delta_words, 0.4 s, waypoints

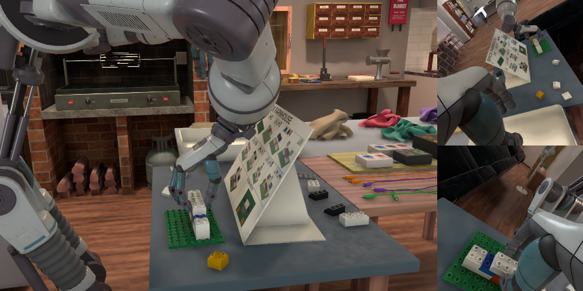R -59 379 881, 0 100 -2, -99 0 -16, 26, tips 21 33 153, 34 79 154, 9 80 153. L -66 119 1541, 0 100 0, -43 0 90, 46, tips 21 -25 153, 33 -91 155, 9 -91 154. Base. Camera 1224, 0 26 97, 100 2 0

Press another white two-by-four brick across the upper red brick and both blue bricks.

R right 0 tipaway 0 open 3t500498500i500502500m500502500 L right 1 up 1 tipaway 0 close 1t500500500m500500500 B500500500
